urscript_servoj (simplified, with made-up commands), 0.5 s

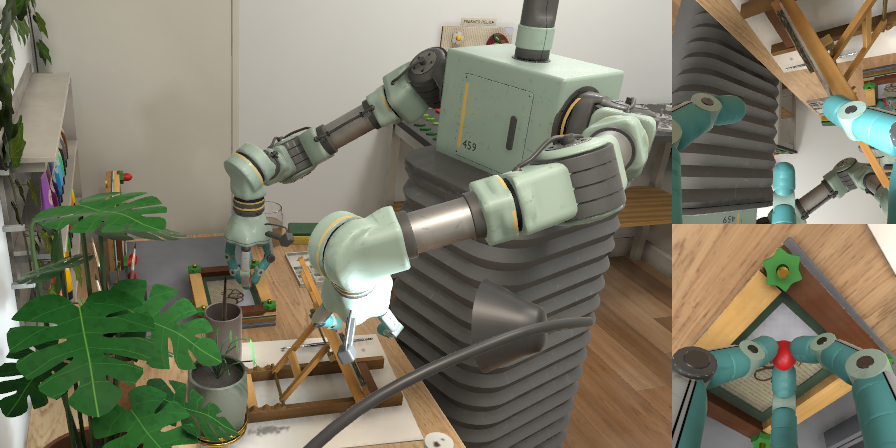R joints 41 38 -43 105 108 -139 104, 467 -249 80, 1 0 -100, 100 -9 1, 11, tips 0 -14 146, 11 7 146, -12 7 146. L joints 99 29 -119 64 -65 106 -26, 506 156 235, -49 -45 -75, 87 -35 -36, 61, tips 0 39 147, 33 -19 146, -33 -19 146. Torso joints 404. Base. Camera 1058 807 763, -55 -72 -42, -81 58 6
right: servoj([0.7219, 0.6585, -0.7521, 1.8341, 1.8922, -2.4184, 1.8114])
right: rq_move(235)
right: set_thumb([0.000, -0.014, 0.146])
right: set_index([0.011, 0.007, 0.146])
right: set_middle([-0.012, 0.007, 0.146])
left: servoj([1.7194, 0.5071, -2.0755, 1.1122, -1.1432, 1.8425, -0.4520])
left: rq_move(145)
left: set_thumb([0.000, 0.039, 0.147])
left: set_index([0.033, -0.019, 0.146])
left: set_middle([-0.033, -0.019, 0.146])
set_torso([0.404])
set_base([0.000, 0.000, 0.0000])

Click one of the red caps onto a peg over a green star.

right: servoj([0.7541, 0.6211, -0.8666, 1.9384, 1.9304, -2.4371, 2.0076])
right: rq_move(220)
right: set_thumb([0.000, 0.010, 0.131])
right: set_index([-0.018, -0.011, 0.121])
right: set_middle([0.018, -0.011, 0.121])
left: servoj([1.7202, 0.5069, -2.0754, 1.1125, -1.1432, 1.8429, -0.4515])
left: set_middle([-0.034, -0.020, 0.146])
set_base([0.000, 0.000, 0.0001])
